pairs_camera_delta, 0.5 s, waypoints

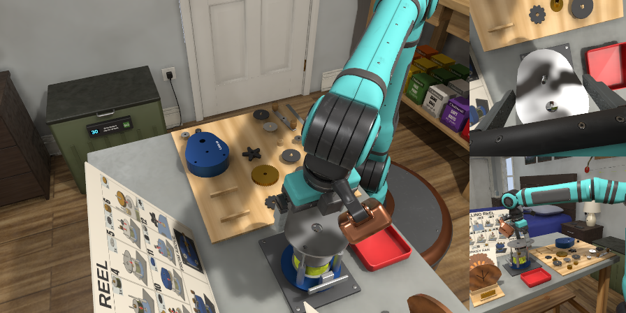R 135 104 650, -2 62 79, 94 -26 22, 108. Camera 1510, -4 -75 -66

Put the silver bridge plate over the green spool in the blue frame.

position x=+2 y=+35 z=+31 rotation rx=-0.1 ry=+0.0 rz=+0.0 grip=-8
